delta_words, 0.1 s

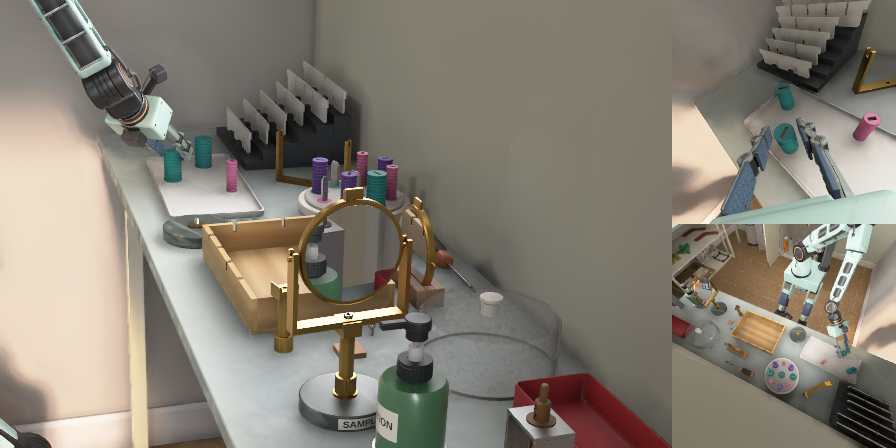R -290 611 2025, 26 61 75, 95 0 -32, 45. Base. Camera 678, 1 35 94, 100 -3 0

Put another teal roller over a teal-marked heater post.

R right 0 close 20 B500500500
